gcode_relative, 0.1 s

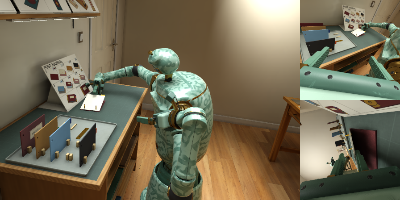R 517 -407 55, 20 95 -25, -6 -24 -97, 30. L 301 307 245, 46 -83 -32, -87 -49 1, 110. Base. Camera 519 1095 632, -23 -90 -37, -97 21 11

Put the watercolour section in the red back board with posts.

T1 G91 G1 X-1.0 Y-3.9 Z0.1
